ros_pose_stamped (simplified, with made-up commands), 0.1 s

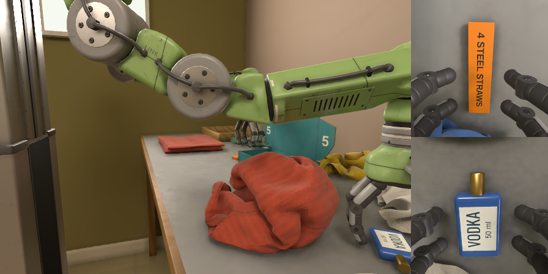R 539 -412 24, 0 0 -100, -76 65 0, 71, tips 19 -44 147, 18 44 146, -18 43 147, -18 -43 147. L 609 217 64, 0 0 -100, -23 97 0, 48, tips 18 32 147, 18 -32 147, -18 -32 147, -18 32 147. Base. Camera 148 -660 241, 30 94 -16, 95 -30 0
right_pose: {position: {x: 0.5395, y: -0.4120, z: 0.0238}, orientation: {x: 0.416, y: -0.909, z: 0.000, w: 0.001}}
right_gripper: {position: 0.0714}
right_thumb: {thumb_x: 0.0185, thumb_y: -0.0437, thumb_z: 0.1466}
right_index: {index_x: 0.0184, index_y: 0.0436, index_z: 0.1464}
right_middle: {middle_x: -0.0184, middle_y: 0.0432, middle_z: 0.1467}
right_ring: {ring_x: -0.0184, ring_y: -0.0433, ring_z: 0.1465}
left_pose: {position: {x: 0.6087, y: 0.2173, z: 0.0644}, orientation: {x: 0.118, y: -0.993, z: 0.001, w: 0.002}}
left_gripper: {position: 0.0482}
left_thumb: {thumb_x: 0.0183, thumb_y: 0.0323, thumb_z: 0.1469}
left_index: {index_x: 0.0184, index_y: -0.0319, index_z: 0.1466}
left_middle: {middle_x: -0.0184, middle_y: -0.0318, middle_z: 0.1467}
left_ring: {ring_x: -0.0184, ring_y: 0.0319, ring_z: 0.1466}
base: {forward: 0.0000, left: 0.0000, turn_left: 0.000}

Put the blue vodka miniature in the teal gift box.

right_pose: {position: {x: 0.5400, y: -0.4118, z: 0.0160}, orientation: {x: 0.416, y: -0.909, z: 0.001, w: 0.001}}
right_gripper: {position: 0.0719}
right_thumb: {thumb_x: 0.0185, thumb_y: -0.0439, thumb_z: 0.1466}
right_index: {index_x: 0.0184, index_y: 0.0442, index_z: 0.1464}
right_middle: {middle_x: -0.0184, middle_y: 0.0436, middle_z: 0.1467}
right_ring: {ring_x: -0.0184, ring_y: -0.0437, ring_z: 0.1466}
left_pose: {position: {x: 0.6088, y: 0.2172, z: 0.0643}, orientation: {x: 0.118, y: -0.993, z: 0.001, w: 0.003}}
left_gripper: {position: 0.0484}
left_thumb: {thumb_x: 0.0183, thumb_y: 0.0324, thumb_z: 0.1470}
left_index: {index_x: 0.0184, index_y: -0.0323, index_z: 0.1466}
left_middle: {middle_x: -0.0184, middle_y: -0.0316, middle_z: 0.1468}
left_ring: {ring_x: -0.0184, ring_y: 0.0326, ring_z: 0.1467}
base: {forward: -0.0002, left: 0.0000, turn_left: 0.000}
